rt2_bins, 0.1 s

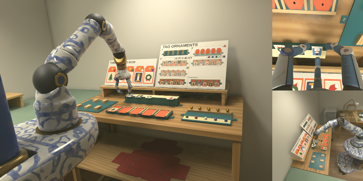R 660 68 942, 14 -1 -99, 47 88 6, 50, tips 0 -33 147, 28 16 146, -28 17 147. Base. Camera -402 -580 1248, 85 46 -24, 46 -89 -9

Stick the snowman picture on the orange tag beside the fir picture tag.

0 134 127 129 128 121 127 165 128 128 128 128 128 128 128 128 128 128 128 128
